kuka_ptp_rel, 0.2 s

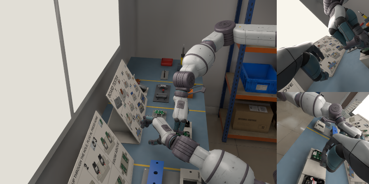R joints 108 33 -103 97 98 -39 -26, 688 39 855, 1 0 -100, 14 99 0, 0, tips 25 51 134, 29 65 136, 9 54 86. L joints 46 26 -17 95 77 -36 -56, 829 119 889, 59 -40 -70, -40 61 -68, 57, tips 21 -19 153, 30 -97 155, 5 -97 154. Torso joints 462. Base. Camera 709 1095 1660, 15 -86 -49, -99 -17 0

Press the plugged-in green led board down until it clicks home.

R: SET_middle({middle_x 0.0, middle_y 0.1, middle_z -2.8})
